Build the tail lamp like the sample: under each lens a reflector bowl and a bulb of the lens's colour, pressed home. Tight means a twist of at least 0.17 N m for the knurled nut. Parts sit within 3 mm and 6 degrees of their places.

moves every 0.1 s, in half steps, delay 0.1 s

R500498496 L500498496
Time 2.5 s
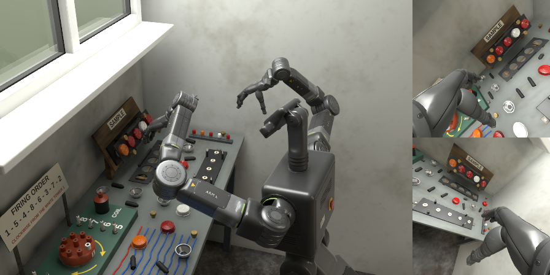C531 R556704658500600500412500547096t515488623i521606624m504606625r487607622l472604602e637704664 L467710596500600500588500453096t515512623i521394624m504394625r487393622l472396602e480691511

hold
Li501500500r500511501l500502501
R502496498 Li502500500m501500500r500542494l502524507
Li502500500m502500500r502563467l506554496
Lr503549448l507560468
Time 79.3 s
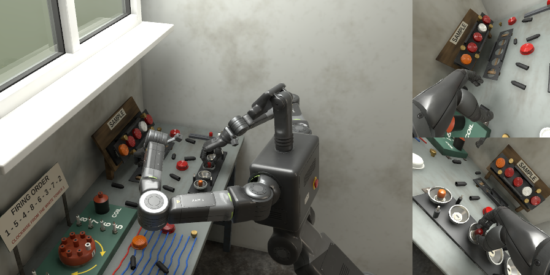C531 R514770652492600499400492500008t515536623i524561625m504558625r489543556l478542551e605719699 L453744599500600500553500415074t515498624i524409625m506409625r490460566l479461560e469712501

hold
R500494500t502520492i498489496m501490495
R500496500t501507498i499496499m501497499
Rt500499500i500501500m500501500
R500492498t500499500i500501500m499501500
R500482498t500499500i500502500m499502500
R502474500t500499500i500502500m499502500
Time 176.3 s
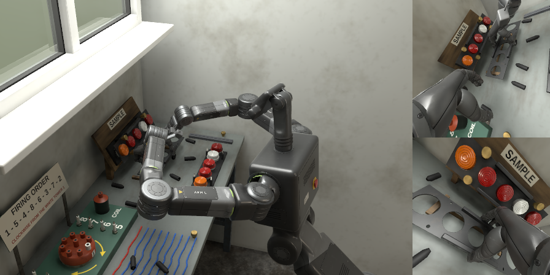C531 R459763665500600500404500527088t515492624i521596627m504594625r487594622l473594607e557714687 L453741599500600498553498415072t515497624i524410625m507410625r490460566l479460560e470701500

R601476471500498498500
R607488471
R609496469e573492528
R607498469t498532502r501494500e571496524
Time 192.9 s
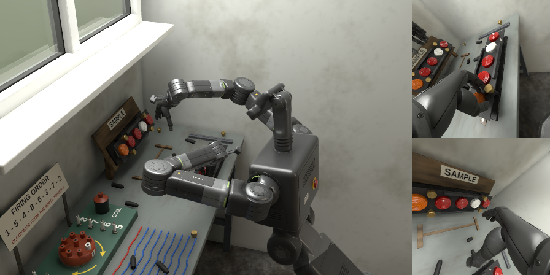C531 R463724661500600500447500585096t515485621i521609623m504609624r488609620l472606601e547690674 L512764618498600504538505408028t515474625i523429626m506433625r490460566l479461560e469706537

L524498557i500506499
L493498540500498500500m500503499
Li500498501m500501500
hold
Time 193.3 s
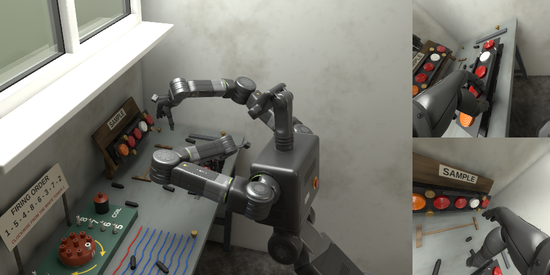C531 R464724661500600500447500585096t515485621i521609623m504609624r488609620l472607601e548690674 L520764628498600504540504408025t514474624i524434625m506433625r490460566l479461560e473706549

Rl500501499 Li500498501
L500500498
Rl500502499 L478500487500498500500i500498500
L437500470500496500500i500497500
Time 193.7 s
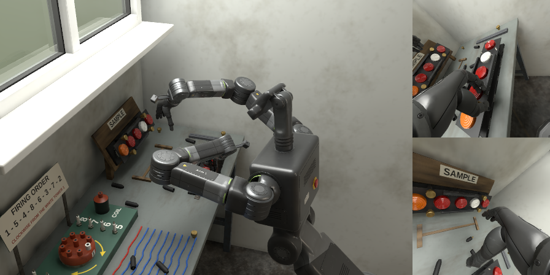C531 R463724661500600500447500585096t515485621i521609623m504609624r488609620l472605602e547690674 L519764629498600504540505408025t514474624i524434625m506433625r490460566l479461560e473706549

L433502450500496500500e474502419
Rl500501499 L464502435500494502500t492499500i500499500e482494433
L519498457500494500500t489493500i500501500
L574498500500496500500t498498500
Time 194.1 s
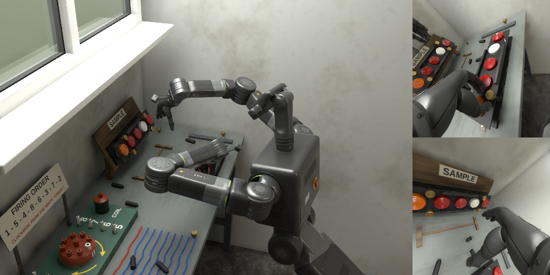C531 R464724661500600500447500585096t515485621i521609623m504609624r488609620l472607600e547690674 L510764620498600504543505410029t517476624i524431625m506433625r490460566l479461560e469706537

Rl499503498 L575496542500496502500
L540498561498498500500i500508499
L483498540498496500500
L428498494500496500500e480498443
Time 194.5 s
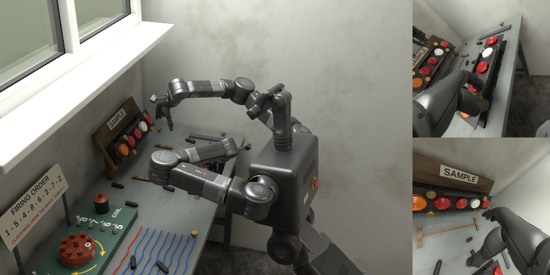C531 R463724661500600500447500585096t515485621i521609623m504609624r488609620l472606601e547690674 L520764625498600504546504411025t514474624i523435625m506432626r490460566l479461560e473706550

L429502452502496500500i501498501
L468502433502494502500
Rl500501499 L523500459500494500500t490493499i500499500
L576498508500496500500t498498500
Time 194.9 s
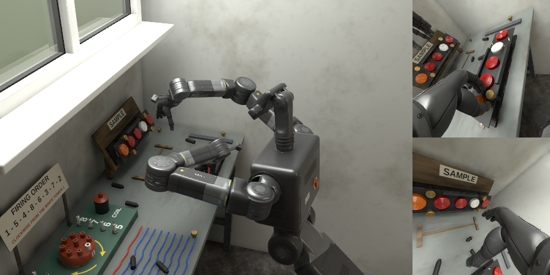C531 R463724661500600500447500585096t515485621i521609623m504609624r488609620l472607601e547690674 L510764620497600504549505413028t516476625i524433626m506433625r490460566l479461560e469706539

L573498548500496500500t500499500e533494593
Rl499503498 L536498563500498500500i501508499
L477498537498496500500t501500500
L428498490500496500500i501496501
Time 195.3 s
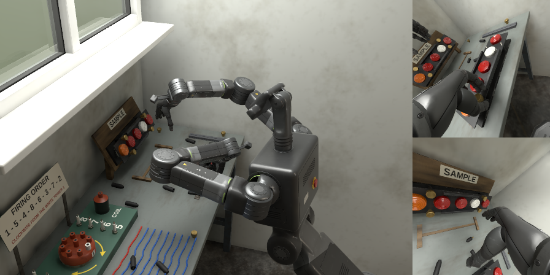C531 R463724661500600500447500585096t515485621i521609623m504609624r488609620l473605602e547690674 L520764626497600504552505415024t514474624i523437624m506432626r490460566l479461560e474706552

L432502448500494500500i500497500
L472502431
L525500461500494500500t489493499i500499500e502492502
L576498512500496500500t498498499
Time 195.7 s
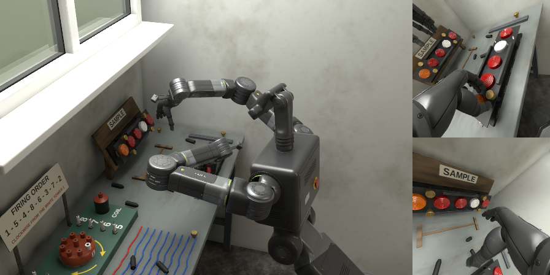C531 R463724661500600500447500585096t515485621i521609623m504609624r488609620l472606601e547690674 L510764620497600503555504417028t517476625i524433625m506433625r490460566l479461560e470707541

L571498550500496500500
L530498563500498500500t501500500i500508499
L475498535500496500500i500503500
L430500484500496500500i501495502e476500441
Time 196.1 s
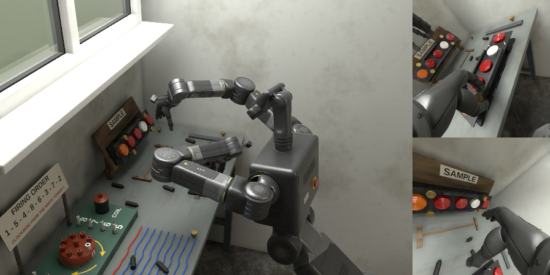C531 R463724661500600500447500585096t515485621i521609623m504609624r488609620l472606601e547690674 L519764626497600503558504419024t515474624i523437624m506432626r490460566l479461560e475706554

L436502444500496500500
L476500431500494502500t492498500i500499500
L529500463500494500500t490493499
L574498516500496500500t498498500
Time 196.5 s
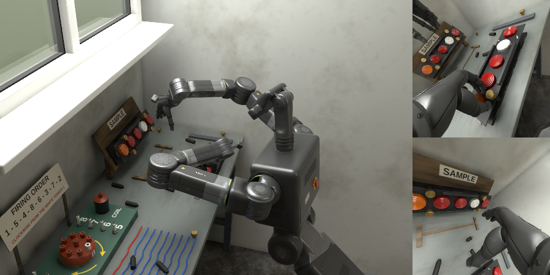C531 R464724661500600500447500585096t515485621i521609623m504609624r488609620l472606601e547690674 L510764619497600503561504421027t516475625i524433626m506433625r490460566l479461560e471706543

L566500556500496500500e537498591
L528500567500498500500i501508499
L473498533500496500500t501500500
Rl500501499 L435498480500496500500i502493502
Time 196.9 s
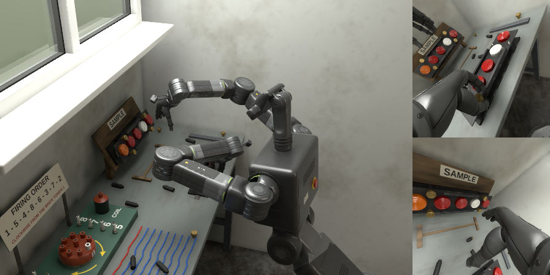C531 R463724661500600500447500585096t515485621i521609623m504609624r488609620l472607601e547690674 L519764626497600503564504423022t514473625i522440623m506432626r490460566l479461560e476706556

L440502442500496500500i501494501
L482500429500494502500t492499499i500498500e481496449
Rl499503498 L529500461500494502500t488495499e506490510
L571500520500496500500t496498499
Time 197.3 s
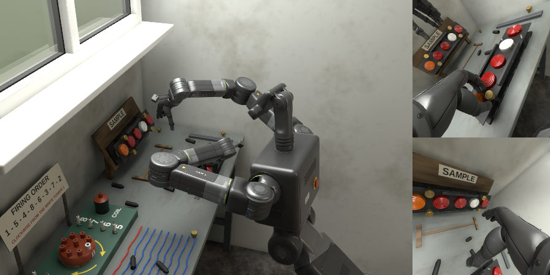C531 R464724661500600500447500585096t515485621i521609623m504609624r488609620l472605602e547690674 L511764619497600503566505425028t518475625i524432625m506432625r490460566l479461560e471706545

L560500560500496500500t499499500i500501500
L522498567498498500500i501508499
L471498531498496500500t501500500
L439496480502498498500i502496501e470500437
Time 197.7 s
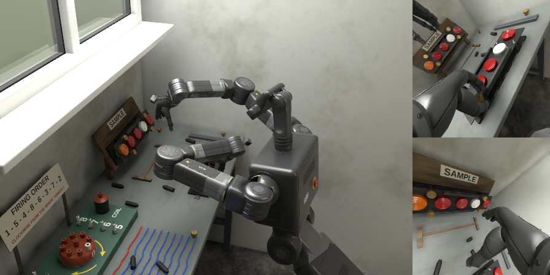C531 R463724661500600500447500585096t515485621i521609623m504609624r488609620l472606601e547690674 L518765626496600502569504428024t514473624i522437624m506432626r490460566l479461560e477706557

L451500455e470500435
L495504468500498502500t492498500e492500484
L522506487t486498500e509498520
L522504499500500500500t490494499e509500520
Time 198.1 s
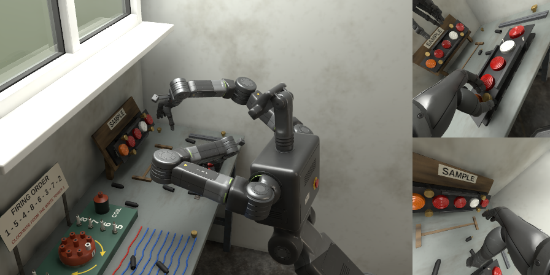C531 R464724662500600500447500585096t515485621i521609623m504609624r488609620l472606601e548690674 L513764623497600503570504429030t521478625i524433625m506433625r490460566l479461560e473706550

Lt497498499
Lt499500500
Lt502501500
hold
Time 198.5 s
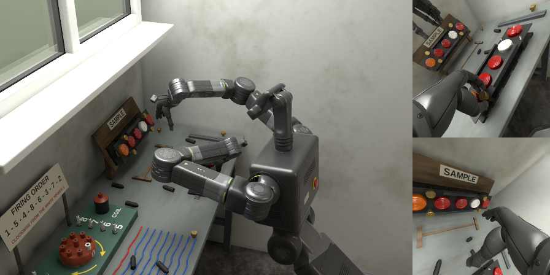C531 R463724661500600500447500585096t515485621i521609623m504609624r488609620l472606601e547690674 L515765623497600503571504429025t513473624i524433625m506433625r490460566l479461560e474706553

hold
hold
Rl500501499 L500498498
hold
Rl500502499
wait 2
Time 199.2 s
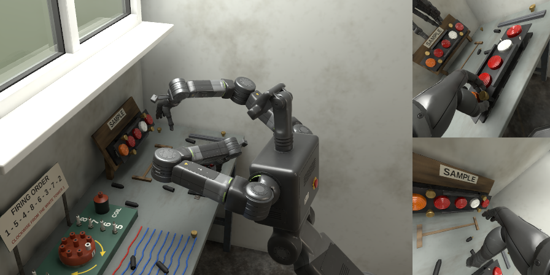C531 R463724661500600500447500585096t515485621i521609623m504609624r488609620l472606601e547690674 L515765622497600503570504429026t515474624i524433625m506433625r490460566l479461560e474706553

Rl500501499 Lt500496500i500505500m500505500
hold
Lt500496500i500505500m500505500
Rl499503498 Lt500501500i500505500m500505500
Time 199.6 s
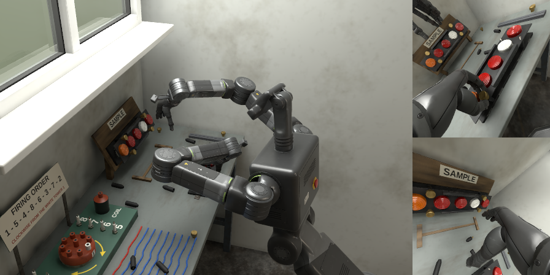C531 R464724661500600500447500585096t515485621i521609623m504609624r488609620l473605602e547690674 L515765622497600503570504429019t515471624i524437626m506438625r490460566l479461560e474706553

Lt500499500i500501500m500501500
Lt501487496i499506497m500505497r500500499l500500499
Lt503474491i498511496m499510495r500500497l501500497
Lt504467486i497516494m499515493
L500496498500512500500t504469487r500500497l501500497
Rl500501499 L500496498500534500500t504469487i497517494m500515493r500500497
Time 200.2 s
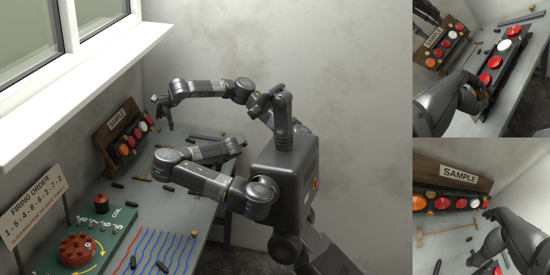C531 R464724661500600500447500585096t515485621i521609623m504609624r488609620l472607601e547690674 L515765622497600503570504429015t515469624i524438625m506439625r490460563l479461557e474706553

L500496498500550500500l500500498
L502496498502556500500r500500497l500500498
Rl499503498 L502498498502558500500t500469486l500499498e482500441
L504498500502558500500t498469486m498513494r500499497l500499498
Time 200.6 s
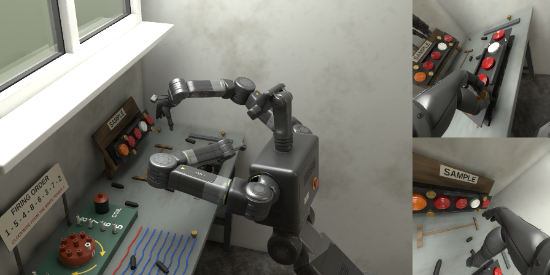C531 R463724661500600500447500585096t515485621i521609623m504609624r488609620l473605602e547690674 L514765622498600503547504412014t519469624i524438626m507441624r490460560l479461555e471707544

L504496500500558500500
L504498498500558500500t497469487i496518493m499512494r500499498l500499498
L502498498500550500500
L502496498500536500500t495471487i497519492r500499499
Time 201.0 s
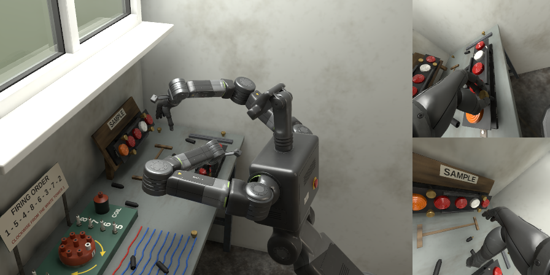C531 R463724661500600500447500585096t515485621i521609623m504609624r488609620l472606601e547690674 L515765622499600504508504400012t521467624i524437626m504442624r490459557l478459552e468707534

L504496500500524500500
L504498500500520500500t492472487r499499499l500499499
L504496500500520500500
L504496498500520500500t491471487r499499499
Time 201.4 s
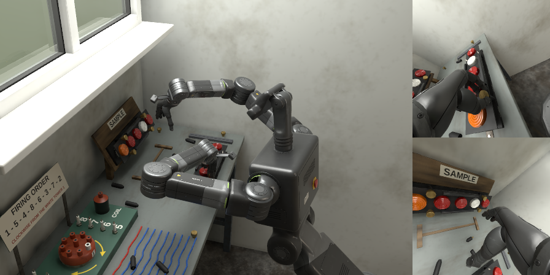C531 R463724661500600500447500585096t515485621i521609623m504609624r488609620l472606601e547690674 L514765622500600504489504401012t522467624i525438625m504442624r490458556l478458551e468707531

L502498500500498500500
Lt490471487r500499500
hold
hold
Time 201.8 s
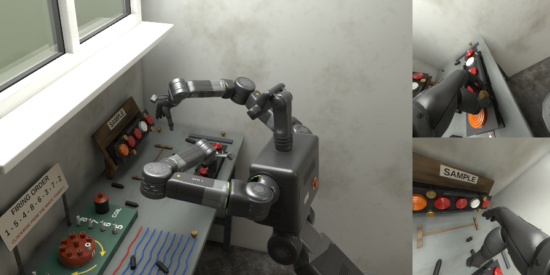C531 R463724661500600500447500585096t515485621i521609623m504609624r488609620l472606601e547690674 L514765622500600504486504401012t520467624i526438625m504442624r490457556l478458551e468707531

hold
hold
Rr500499500
Rt500501501i501499500m501499500r500482502l500498501
Rt500502502i502498501m502498501r500449491l503465507 Lt494472487
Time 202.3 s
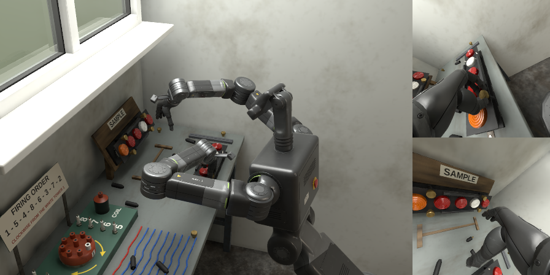C531 R463724661500600500447500585096t515485621i521608623m504609624r488608620l472606601e547690674 L514765622500600504487504401012t516467624i526438625m504442624r490457556l478458551e468707531

Ri503498501m502498501r502436461l506439489
Rt500502501r503455451l506441461
Rr502485460l504471454
Rl500496473
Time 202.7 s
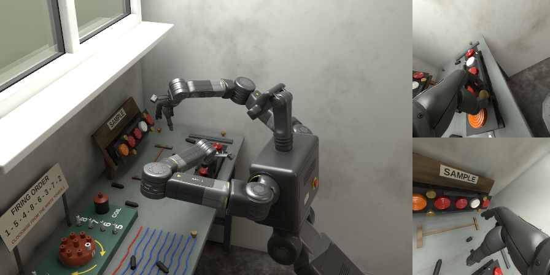C531 R463724661500600500447500585096t515487623i524606624m506607625r490540578l479539578e547690674 L514765622500600504487504401012t515467624i526438625m505442624r490457556l478458551e468707531

Rl501500493
Rt500502501i500498501m500497501r500500497l501501497 Lt496477490i496516494m501509495
R508502506t500508501i500492501m500491500 Lt498491497i498506498m501503498
R516508514502498500500t500511501i500489501m500488500r500500499 L504496498t500501500i500499500m500499500
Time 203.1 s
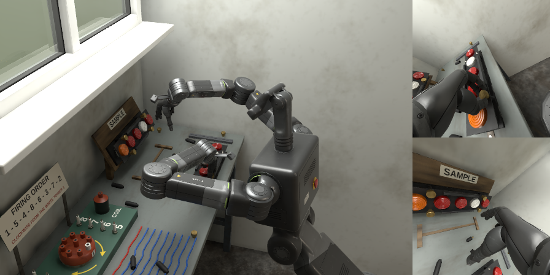C531 R463724661500600500447500585096t515489623i524604625m506605625r490540567l479539561e547690674 L514765622500600504487504401013t515468624i526438625m505442624r490457556l478458551e468707531

R531520529504494498500t500512501i500488500m500488500l500500499 L504494498t500501500i500499500
R547530541506490498500t500512500i500489500m500488500 L504490498t500501500i500499500m499498500
R560540556506488496500t500512500i500489500m500488500 L504482498t500502500i500499500m500498500
R566546564506486496500t500512500i500488500m500488500 L504472498t500504500i500496500m500494500r500500501l500501501
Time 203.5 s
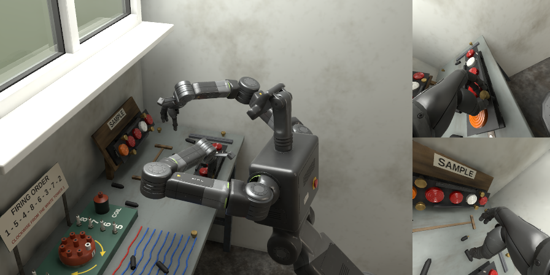C531 R470729668501600504443498582069t515505625i524588626m506589625r490540566l479539560e553692680 L514764622500600504486504401018t515470624i526435626m504439625r490457556l478458551e468706531

R568550568506486496500t500512500i500489500m500488500 L496450496500492500500t500508500i499493500m501489500r500502504l500502503
R568552570506486496500t500502500i500499500m500499500 L486430490498482500500m501490500r500501503l501502505
R568548568508486496500t500511499i499495500m500495499r500500498l500500498 L467420477498472500500i498497500m501495501r500502506l501501503
R568548566508486494500t500501500i500496500m500496500r500500501l500500499 L447426460498468500500r500500504l501502503e506454442
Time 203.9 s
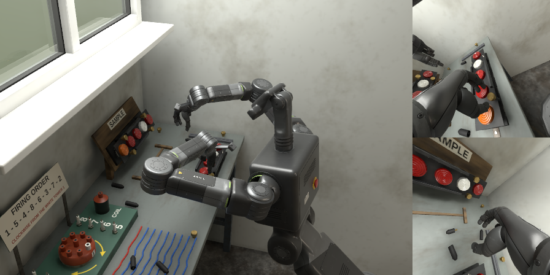C531 R484740683503600508435496576049t515515625i524579626m506579625r490540566l479539560e569699691 L513754621500600504494504400034t514477624i525429626m505428625r490458559l478460554e469701529

R568548566508486494500t500503500m500496500r500500501l500500501 L426444446498466500500m501500500r500500504l501502503e504470424
R568548568508486494500t500509499i500494499m500495499r500500499l501500500 L414466437498466498500r500500502e505486414
R568548568506486494500t500501500i500499500m501500500r500500499l500500501 L410486435498466498500r500500502e505502414
R570542570506486494500i500501500m500501500r500500501 L406494435498466500500r500500502l500499501e508506420
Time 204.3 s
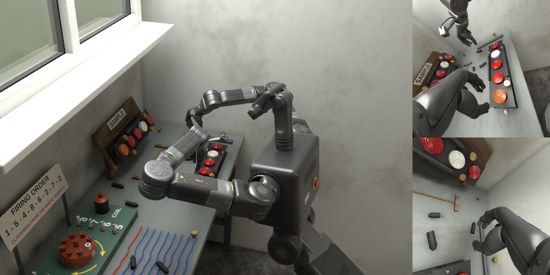C531 R498750697506599514428494569033t515524624i524572625m506572625r490540565l479539559e586705697 L498744611500600503518503402035t514478624i524428626m506428625r490459564l479462558e470695515

R572540570506486494500r500500501 L408498433496466500500e510510424
R574536572508486496500 L408498435496466500500r500501501l500499501e512510428
R574528574508486496500t500499500 L416498439498468500500l500500501
R574524574506488494500 L428498448498472502500
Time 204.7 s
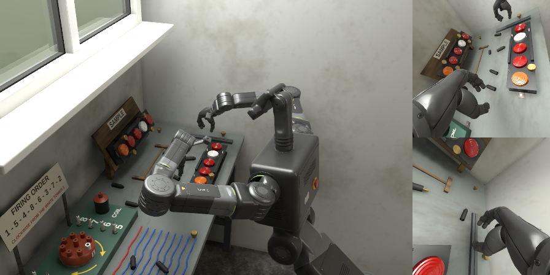C531 R512758713507598520421494561039t515520624i524574625m506574625r490540566l478539560e605711699 L479744598500600501541501409035t514478624i524428626m506428625r490460566l479461559e472696499

R576516576506488492500 L445498460498480502500
R574514574506486494500 L467498475498488500500
R564522564506488494500 L484500486
R549536547506490494500 L496500494
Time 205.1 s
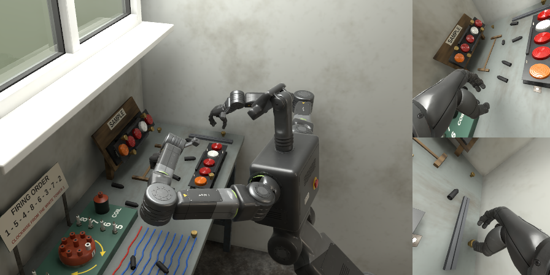C531 R527762729509596525415495553039t515520624i524574625m506574625r490540566l478539560e620714697 L469744591500600500552500415035t514478624i524428626m506428625r490460566l478461559e474698491

R529540527504492496500
R512530510
R502514500
hold
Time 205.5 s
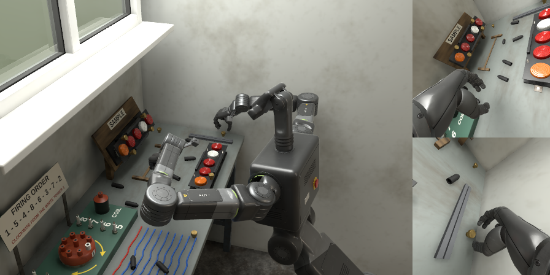C531 R532770734510596527413496549039t515520624i524574625m506574625r490540566l478539560e626716696 L469744591500600500552499415035t514478624i524428626m506428625r490460566l478461559e474699490

hold
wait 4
R498496496
hold
hold
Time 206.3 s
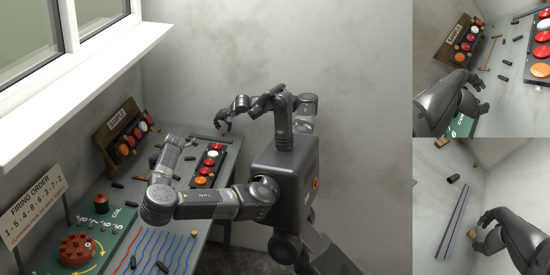C531 R532770734511596527413496549039t515520624i524574625m506574625r490540566l478539560e626716696 L469744590500600500552500415035t514478624i524428626m506428625r490460566l478461559e474699491

hold
R500506498502498500500t500505500i500495500m500496500
R500516498
R502526496500498498500t500505500i500495500m500496500
R500526498t500504500i500495500m500496500
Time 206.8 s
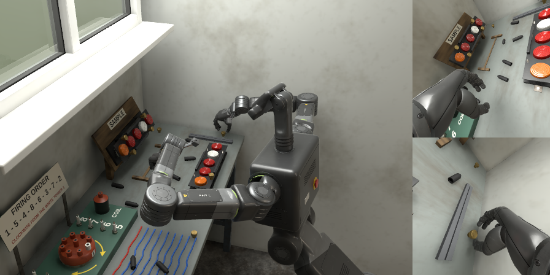C531 R532772734510595528413495548032t515523624i524570625m506571625r490540566l478539560e625717696 L469744590500600500552500415035t514478624i524428626m506428625r490460566l478461559e474699491

R500518498t500504500i500495500m500496500
R500508498t500504500i500495500m500496500
Rt500504500i500495500m500496500
Rt500504500i500495500m500496500
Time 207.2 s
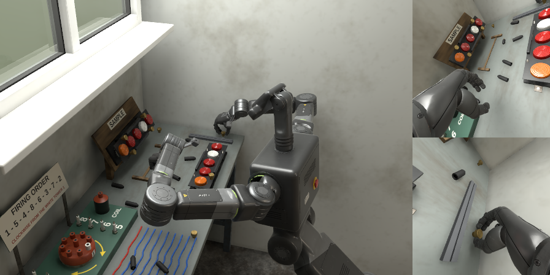C531 R532776734511596528412496548022t515528624i524564625m506567625r490540566l478539560e625717696 L469744591500600500552499415035t514478624i524428626m506428625r490460566l478461559e474699491

R502498498t500499500i500499500m500496500
Rm500496501
Rt500504499i499497499m501500500
Rt501510498i499494499m500499499r500500498l501500498
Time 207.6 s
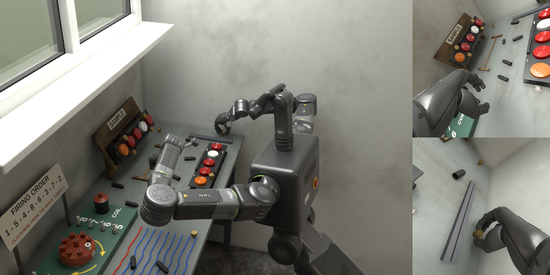C531 R532777734511596528412496548019t515528625i524562626m506562626r490540566l478539560e625717696 L469744590500600500552500415035t514478624i524428626m506428625r490460566l478461559e474699491

Rt501511498r500500497l501500497
Rt501511497i499494498m500496498r500500497
Rr500500497l501500497
Rt502511497r500500497
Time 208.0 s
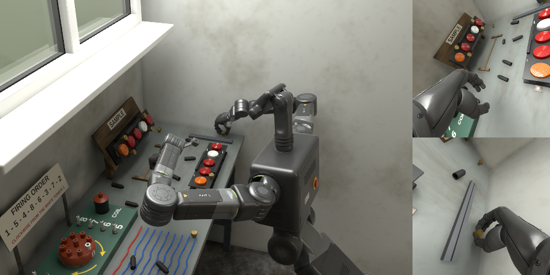C531 R532777734511596528412496548017t515530624i524561626m506563625r490540564l479539558e625717696 L469744590500600500552500415035t514478624i524428626m506428625r490460566l478461559e474699491

Ri499493498r500500497l501500498
R500490496m499496498r500500497l500500498
R500478496t502512497l500500498
R500454492500496502500r500501497l500500498
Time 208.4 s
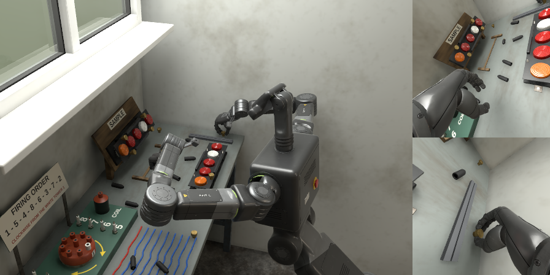C531 R532776734511596527412496548016t515530624i524561626m506563625r490540560l479539555e625717696 L469744590500600500552499415035t514478624i524428626m506428625r490460566l478461559e474699491

R501430480500494502500l500501498
R499420456500490500500m500495499
R496424426502490500500i499492497m500495498r499501499l500501499
R495444404502488498500t502513496l500501499
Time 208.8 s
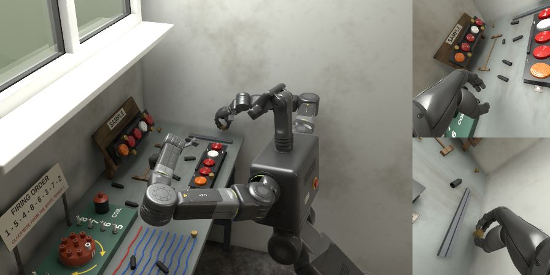C531 R532765730509596528410496544016t515530624i524561626m506563625r490541557l479540552e627716695 L469744591500600500552499415035t514478624i524428626m506428625r490460566l478461559e474699490

R493466388500488498500t502514496r500501499
R495486382498488498500i498492498m500495498r500502499l500501499 L500498498
R496494378500488500500e490492506
R494498380500488500500e478488507
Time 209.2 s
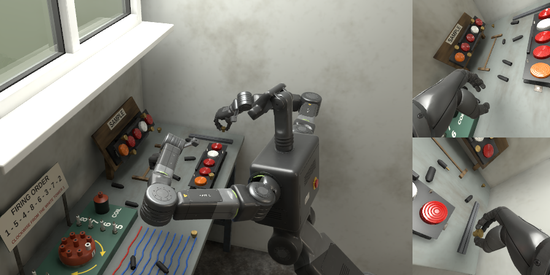C531 R531757709507595529407496537016t515531624i525561625m506562625r490542556l478541551e628716695 L469744590500600500552499415035t514478624i524428626m506428625r490460566l478461559e474699491

R494498378500488500500e466488509
R495498384500490500500e460486513
R495498394500490500500
R496502422500492498500
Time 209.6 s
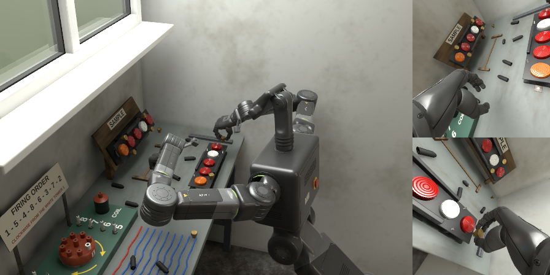C531 R529757685505595530404496529016t515531624i524561626m506562625r490543556l478542551e622713697 L468744590500600500552499415035t514478624i524428626m506428625r490460566l478461559e474699491

R499512454498494498500
R501514482
hold
hold
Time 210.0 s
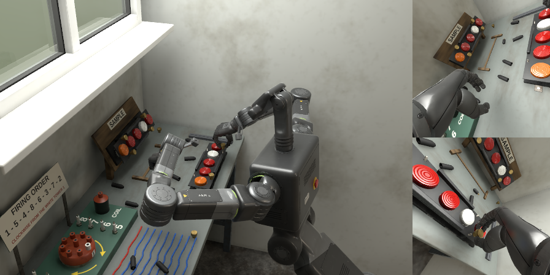C531 R529759674504595530403496525016t515531624i524561626m506562625r490543556l478542551e616712698 L468744590500600500552499415035t514478624i524428626m506428625r490460566l478461559e474699491

hold
R500498498
R500502500496500502500
R500508502494500502500
R502510502494500502500
